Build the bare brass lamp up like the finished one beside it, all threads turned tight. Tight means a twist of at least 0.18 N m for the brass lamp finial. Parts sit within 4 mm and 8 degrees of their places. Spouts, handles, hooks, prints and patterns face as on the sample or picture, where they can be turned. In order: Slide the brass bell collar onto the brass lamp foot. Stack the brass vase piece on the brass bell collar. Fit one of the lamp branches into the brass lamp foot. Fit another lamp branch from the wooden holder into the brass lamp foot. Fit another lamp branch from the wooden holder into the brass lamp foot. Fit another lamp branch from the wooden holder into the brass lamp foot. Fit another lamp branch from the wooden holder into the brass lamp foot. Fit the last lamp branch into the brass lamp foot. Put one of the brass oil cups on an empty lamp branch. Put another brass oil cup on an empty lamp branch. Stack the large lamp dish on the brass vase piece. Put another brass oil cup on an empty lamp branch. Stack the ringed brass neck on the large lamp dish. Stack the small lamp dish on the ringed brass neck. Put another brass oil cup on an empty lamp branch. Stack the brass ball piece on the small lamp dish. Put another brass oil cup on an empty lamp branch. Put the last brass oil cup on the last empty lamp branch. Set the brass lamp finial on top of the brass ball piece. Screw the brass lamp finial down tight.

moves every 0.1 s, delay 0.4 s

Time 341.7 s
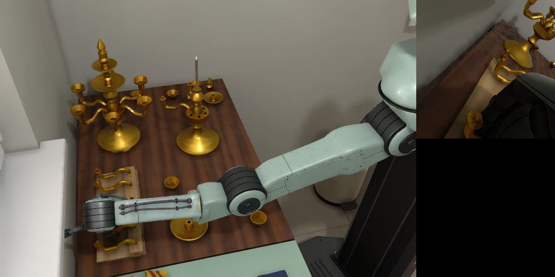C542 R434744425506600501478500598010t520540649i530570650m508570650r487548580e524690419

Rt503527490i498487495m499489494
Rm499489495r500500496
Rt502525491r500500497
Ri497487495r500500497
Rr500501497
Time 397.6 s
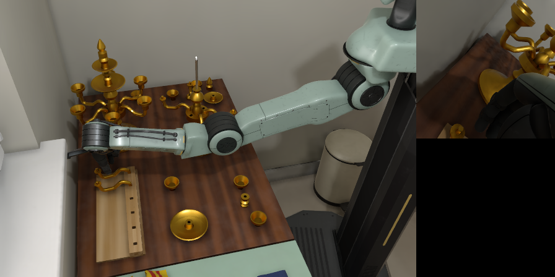C542 R422733479506600501479500598023t520535648i531577650m509577649r487548580e512688468

R500516500
R500513500
R500509500
R500505500
hold
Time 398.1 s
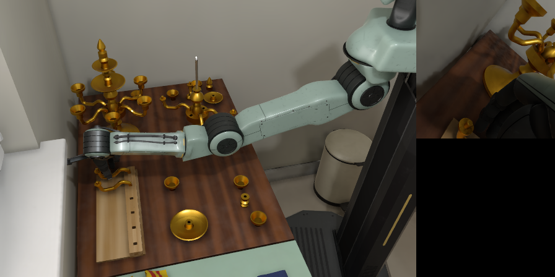C542 R422740479506600501479500598023t520535648i531577650m509577649r487548580e513689468

hold
hold
Rt500502500i500498500m499497500
Rt500504500i500496500m499496500
Rm500496500
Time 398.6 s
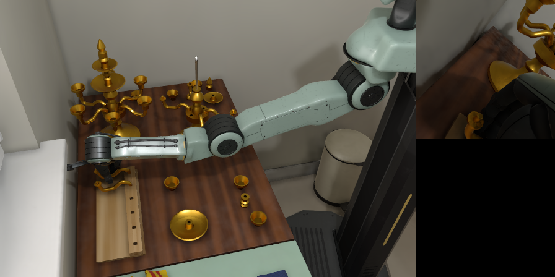C542 R422744479506600501479500598023t520535648i531577650m509577649r487548580e513689468

Rt500503500i500496500m500496500
Rt500503500i500496500m500496500
Rt499503500i500496500m500496500
Rt499503500i500496500m500496500
Rt500499500i500495500m500495500
Rt500503499i500499499m500499499
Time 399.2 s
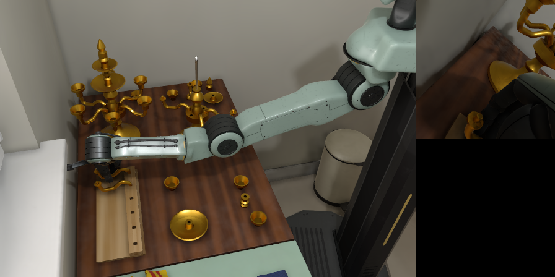C542 R422744479506600501479500598012t520540648i531572650m508571650r487548580e513689468

Rt501513496i499495498m500495497r500500497
Rt502523492i498492496m499492495r500500496
Rt502525491i498489496m499490495
Rm499489495r500500496
hold
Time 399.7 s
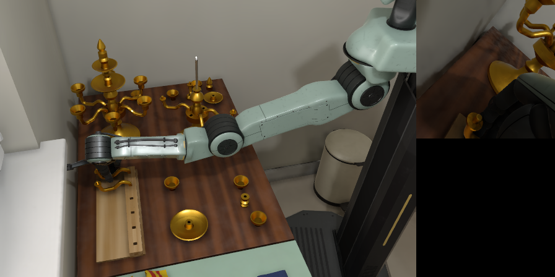C542 R422744479506600501479500598008t520541648i531568650m508568649r487548579e513689468

Rr500500497
Rr500501497
hold
R500499500500500502500r500501497
R500497500500500504500
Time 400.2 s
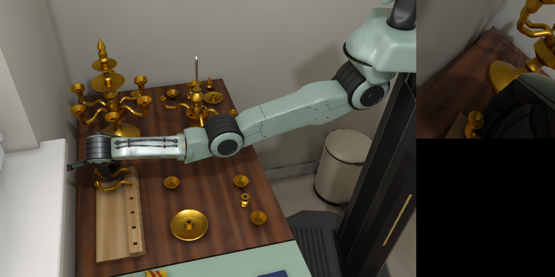C542 R422744479506600501479500598006t520543648i531568649m508568649r487548573e513690468

R501495500r500501497
R501494500499500501500
R500493500
R500491501500500500500r500501499
R500489500
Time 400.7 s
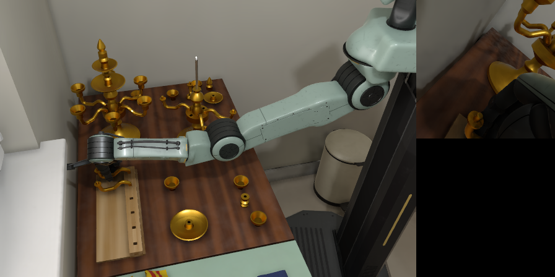C542 R422743479502600501479499598006t520543648i531568650m508568649r487550569e515694468

R501489500
R503487498501498500500
R507487496502496500500
R510487492503492501500
R513485489504489501500
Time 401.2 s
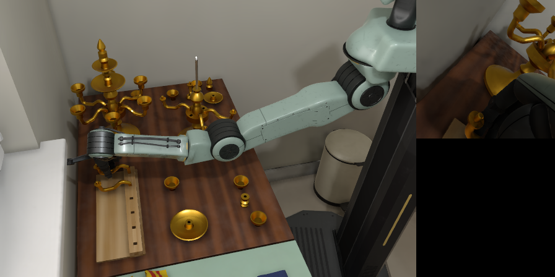C542 R422738479502600500479500598006t520543648i531568649m508568649r487551567e514694468

R514478489505486501500
R511468492503483501500
R504459496501482501500
R497452501499483500500
R491450506497485498500
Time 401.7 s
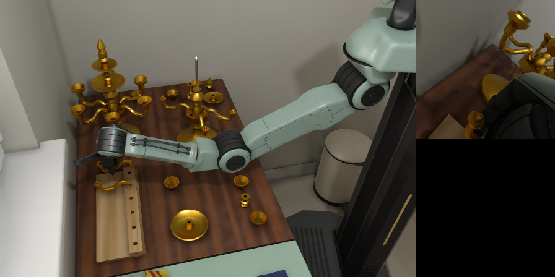C542 R428729475499600507462493592006t520543648i531568649m508568649r487551567e521706466

R487451510496488498500
R487456512496491498500
R490464510497493498500
R493475507498496499500
R497489502
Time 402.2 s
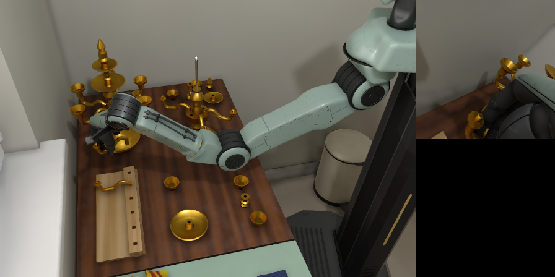C542 R425704476498600504436496577006t520543648i531568649m508568649r487551567e516699469

hold
R500500500
hold
R500497500
R500493500e500494500
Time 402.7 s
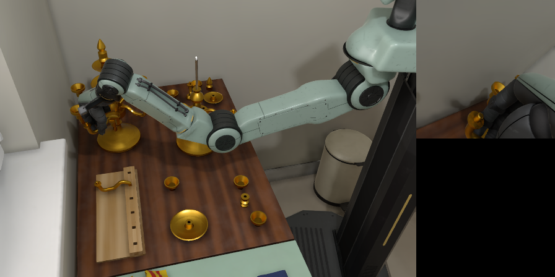C542 R422693479500600501431500572006t520543648i531568649m508568649r487551567e512689472

R501488500e500489500
R501483500e500484501
R501478500e499479500
R500475500e499476500
R500476500e499477500
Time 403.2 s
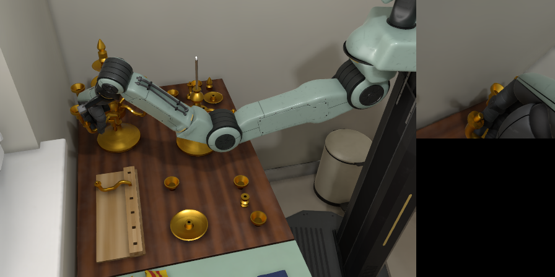C542 R422690479500600501431500572006t520543648i531568649m508568649r487551567e512686472

R500480500e500481501
R500482500e500482501
R500482500e500482501
R500482500e500482501
R501481500e500481500
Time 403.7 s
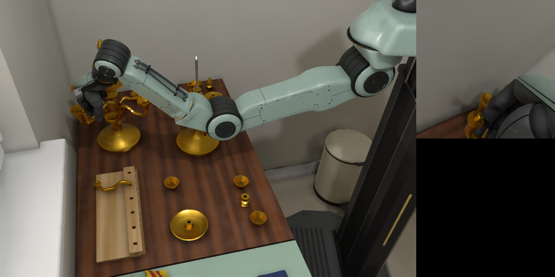C542 R422678479500600501431500572006t520543648i531568649m508568649r487551567e512674472

R501479500t503522492i497489496e500480500
R500480500e500481501
R500482500e500482501
R500482500e500482501
R500481500e500482501
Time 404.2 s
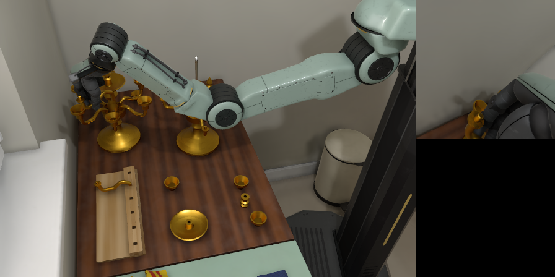C542 R422667479500600501431500572006t520543648i531568650m508568649r487551567e512664472

R501481500e500482501
R501480500e500481501
R500480500e500481501
R500483500e500482501
R500485500e501484501
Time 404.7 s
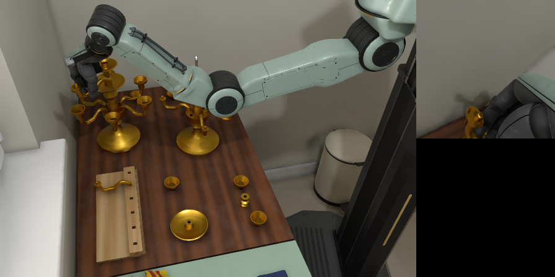C542 R422657479500600501431500572006t520543648i530569650m508568649r487551567e512654472

R500488500e501487501
hold
hold
R500499500
hold
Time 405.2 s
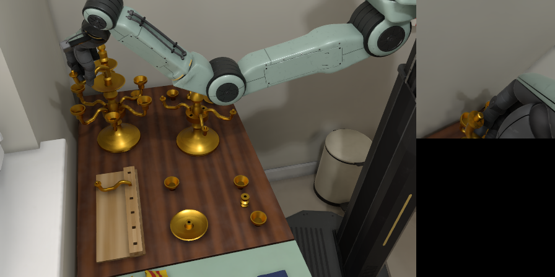C542 R422648479500600501431500572006t520543648i530569650m508568649r487551567e512645472

hold
R507509505
R513522510500500501500
R516531514501499501500
R519535516501499501500
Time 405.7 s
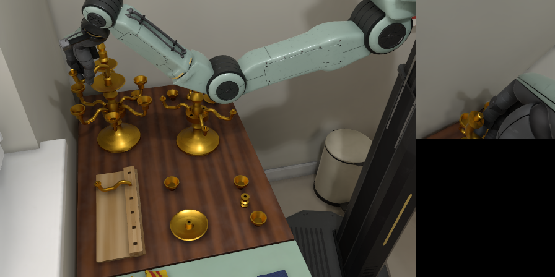C542 R422648479500600501431500572006t520543648i530569650m508568649r487551567e512644472

R523538517501500501500
R527538518
R529537518
R530536518
R532534519
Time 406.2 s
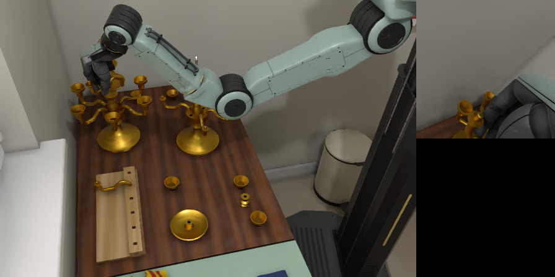C542 R431665487498600502430497572006t520543648i530569650m508568649r487551567e521666476

R533532519
R535531519
R536530519
R537528518499500498500
R537526518
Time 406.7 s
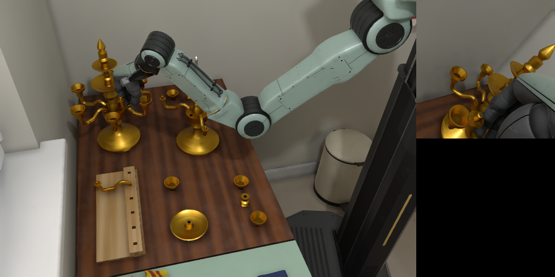C542 R448685497497600502430497572006t520543648i530569650m508568649r487551567e537688483

R534524517t502522492
R530521515499501498500
R522516511
R514513507
R507508504
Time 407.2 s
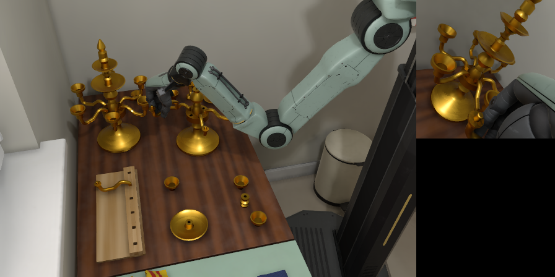C542 R468701508498600501430498572006t520543648i530569650m508568649r487551567e556703489

R503504502
hold
hold
hold
R501501499500499501500
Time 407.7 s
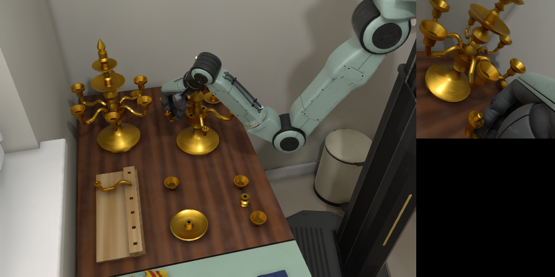C542 R476707512500600500431500572006t520543648i530569650m508568649r487551567e564707491

R502503498500499502500
R502504499
R500503500500500501500
R499502500
R500502500
hold
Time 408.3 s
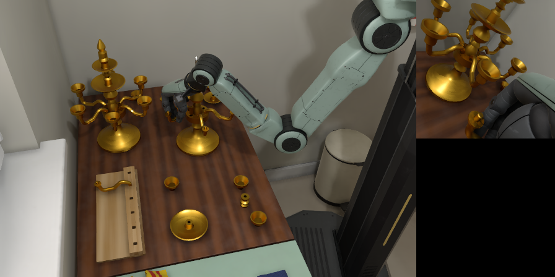C542 R476709511498600500430499572006t520543648i530568650m508568649r487551567e566708491

R500501500
R500501500
hold
hold
Rt501522492i499489496
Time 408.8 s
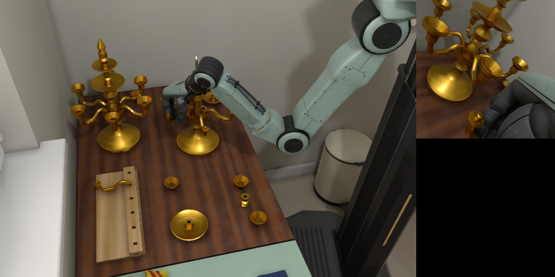C542 R476710511497600500430498572006t520543648i530568650m508568649r487551567e567709491

hold
hold
hold
hold
hold
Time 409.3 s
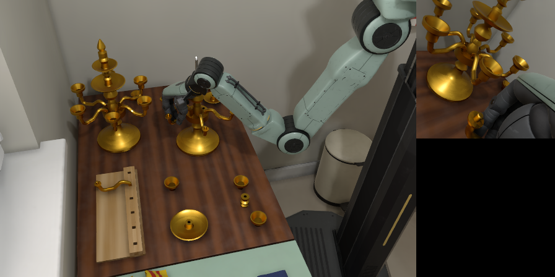C542 R476710511498600500430498572006t519543648i530568650m508568649r487551567e568709491

R500502500501500499500
R500506500
R499507499501500499500
R500506500
R500504500
R500504500
hold
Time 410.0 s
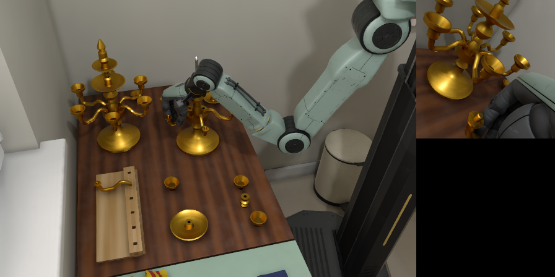C542 R476712511499600501430498572006t519543648i531568650m508568649r487551567e568709491

hold
hold
Rt501511496i499495498m499494497
R500500500500499500500t499500500i500499500m500499500
Rt500499500i500501500m500501500
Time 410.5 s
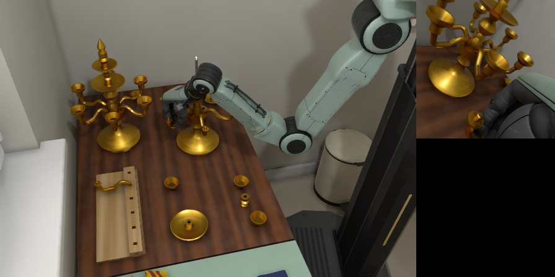C542 R476714511499600501430498572006t519543648i531568650m508568649r487551567e569709491

R500499500500501500500
Rt500500499i500501500m500501500
R500498500i500501500m500501500
R500497500t500496500i500505500m500505500r500500501
R500494500t500494501i500506500m500507500r500498506
R500487500t500495501i500506500r500497508
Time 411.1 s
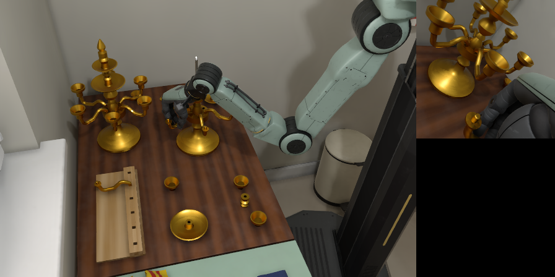C542 R476714511499600501431498572010t519540648i531570650m508570650r487551567e569709491

R499479499500500501500r500497508
R495472494r500499506
R488471486500500501500r500500504
R477481475
R467493467r500500502
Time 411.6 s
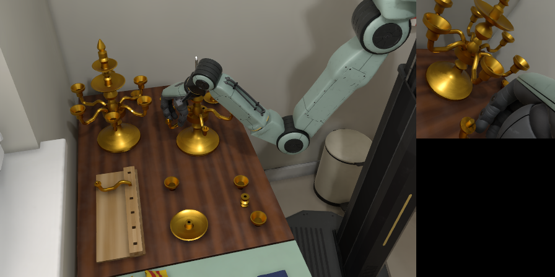C542 R476708511498600501431498572023t519535649i531577650m508577650r487548575e566708491

R462502465
R461508467
R462509470500500500500
R463508472500500499500
R467505475
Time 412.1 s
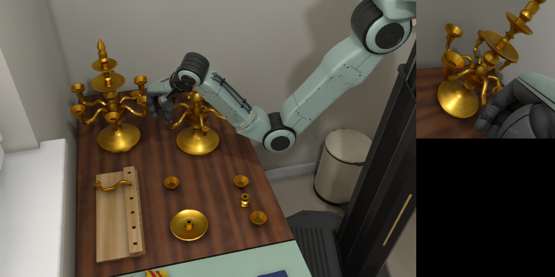C542 R462700497498600502431497572023t519535649i531577650m508577650r487548580e552700484

R474501480
R486499489
hold
hold
R500501501
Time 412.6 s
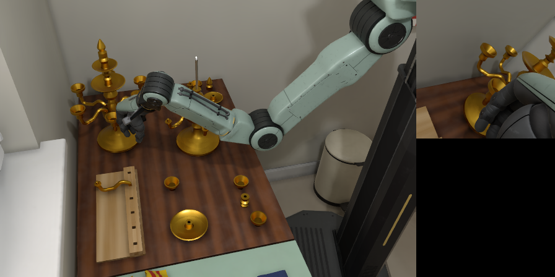C542 R443703482500600502431498572023t519535649i531577650m508577650r487548580e540690476

hold
R500504500
R500511500e501510501
R500518500e500519500
R500523500e501523500
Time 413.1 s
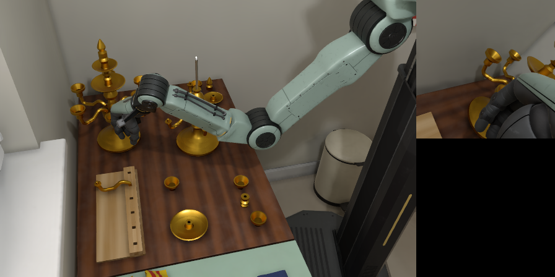C542 R442703481499600502431498572023t519535649i531577650m508577650r487548580e540690476

R500525500e502523501
R500524500e502522501
R500520500e501521500
R500520500e500521500
R500521500e500521500
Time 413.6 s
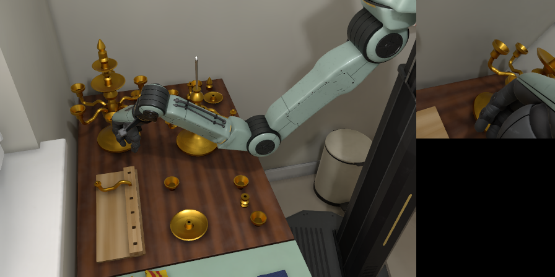C542 R442714481499600502431498572023t519535649i531577650m508577650r487548580e541699476

R500520500e500521500
R500520500e500521500
R500519500e500521500
R500516500e498519500
R500509500e498513500
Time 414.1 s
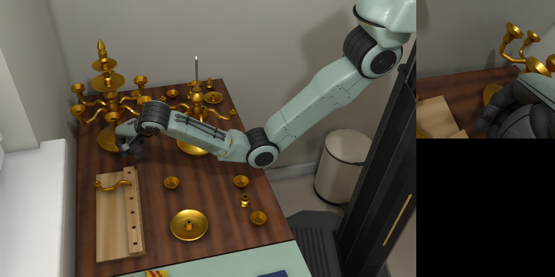C542 R442726481499600502431498572023t519535649i531577650m508577650r487548580e541711476

hold
hold
hold
hold
hold
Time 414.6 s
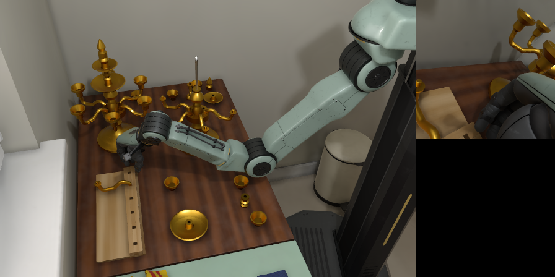C542 R442733481499600502431498572023t519535649i531577650m508577650r487548580e540719476

R493495490500502499500
R486490480501506498500
R482490476501510496500
R482494477500513495500
R483498482499515496500
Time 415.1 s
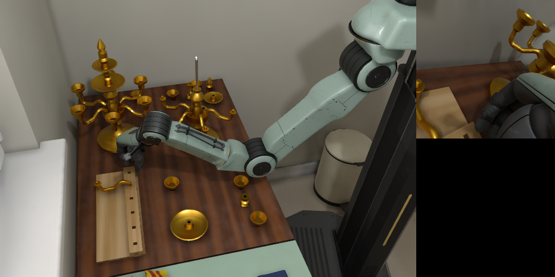C542 R441732480500600502432499573023t519535649i531577650m508577650r487548580e539717475

R484502487498515496500
R485505491497514497500
R486506495496513498500
R488506497495513499500
R490504499494512499500
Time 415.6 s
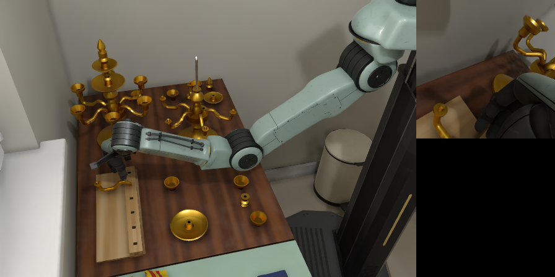C542 R432730468509600500452504588023t519535649i531577650m508577650r487548580e525697466

R492504500494510500500
R494503500495508500500
R496503501496506500500
R498501501
hold
